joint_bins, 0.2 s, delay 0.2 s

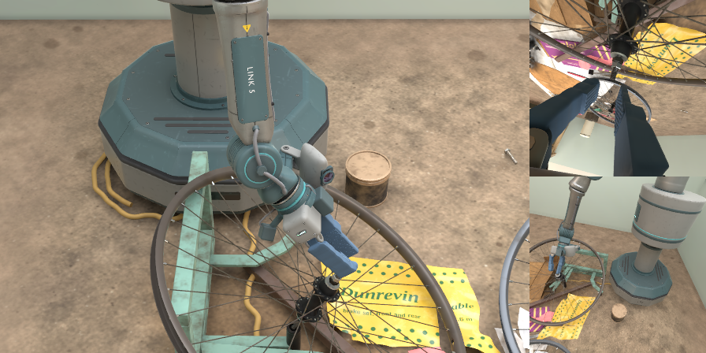R joints -13 102 60 -95 -36 24, 577 271 270, 7 61 -79, -100 3 -6, 30. Torso joints 10. Camera 1488 171 1285, -73 -3 -68, -2 100 -2

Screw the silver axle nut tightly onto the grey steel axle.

129 137 113 118 127 139 84 128
